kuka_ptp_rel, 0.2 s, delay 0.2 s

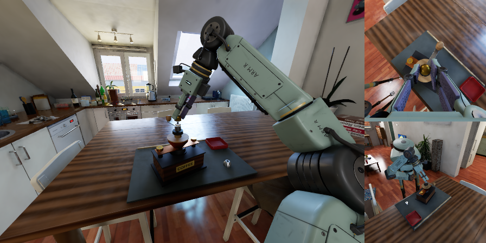R joints 44 121 -49 78 -51 103 -13, 654 128 239, 13 47 -88, 96 -27 0, 25. Torso joints 600. Base. Head 13 19. Camera 247 21 352, 92 21 -32, 22 -97 0

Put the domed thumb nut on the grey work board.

PTP_REL {A1 1.06, A2 0.90, A3 0.49, A4 1.60, A5 -1.54, A6 -0.95, A7 6.11}
GRIP(15.8)
